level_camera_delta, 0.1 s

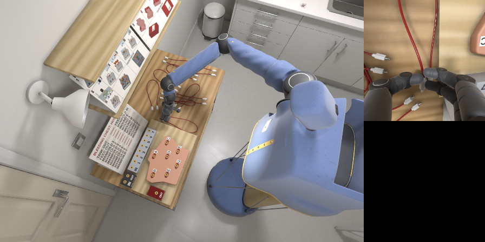R -111 1565 677, -11 99 -9, -47 -13 -87, 0, tips 0 -13 159, 15 7 159, -15 12 161. Base. Camera 2438, 0 93 38, 100 0 0

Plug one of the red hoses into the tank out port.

R505471458497499499499t500511493i500493496m500489494 B500500500
